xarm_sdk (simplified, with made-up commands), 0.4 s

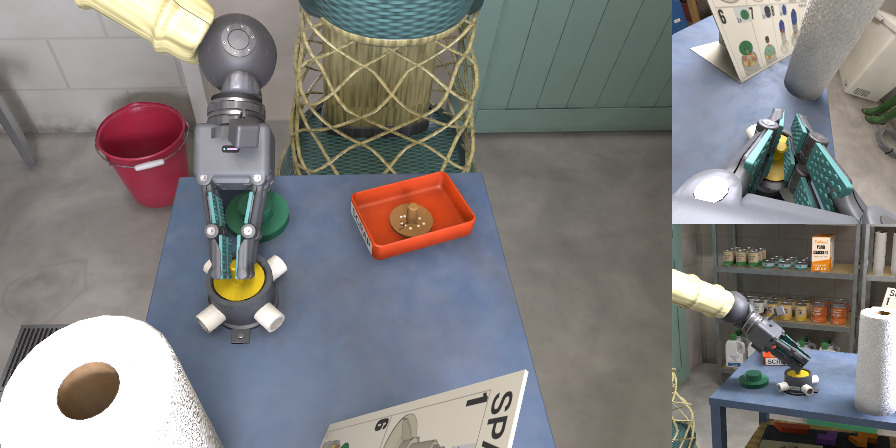R 742 -243 83, 83 -3 -56, -3 -100 0, 12. Camera 1082 -141 555, -64 1 -77, 3 100 0
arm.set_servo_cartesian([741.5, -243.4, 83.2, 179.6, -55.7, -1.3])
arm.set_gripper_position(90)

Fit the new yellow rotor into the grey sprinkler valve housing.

arm.set_servo_cartesian([741.1, -243.1, 73.0, 179.7, -55.7, -1.3])
arm.set_gripper_position(0)
